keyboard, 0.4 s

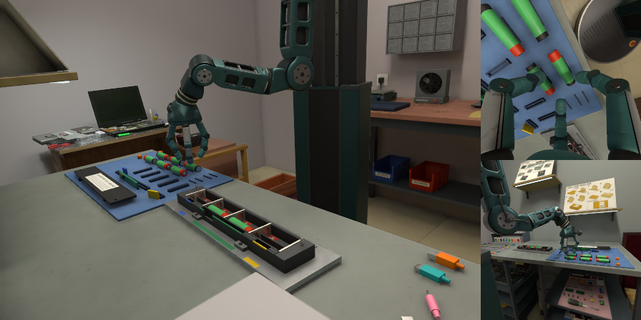R -165 255 923, 0 100 0, 93 0 -36, 52, tips 0 -34 152, 30 17 153, -29 17 152. Base. Camera 1161, -2 29 96, 100 8 0

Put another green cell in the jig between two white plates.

> a4 f7 w11 q1 x1
